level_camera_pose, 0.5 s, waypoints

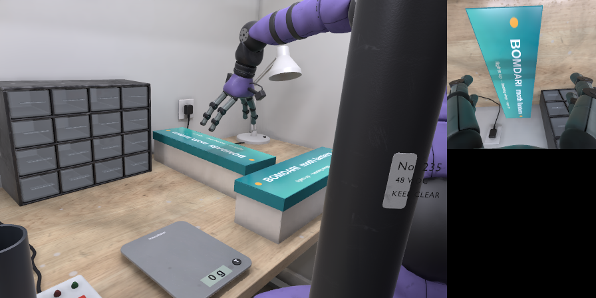R 28 185 899, -19 96 21, -72 1 -69, 126, tips 19 -86 139, 18 86 139, -18 87 139, -18 -86 139. Camera 1192, 2 28 96, 100 -5 0
R507546475481596521428501431126t500500500i500500500m500500500r500500500

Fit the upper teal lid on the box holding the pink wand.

R507545474481596521428500431126
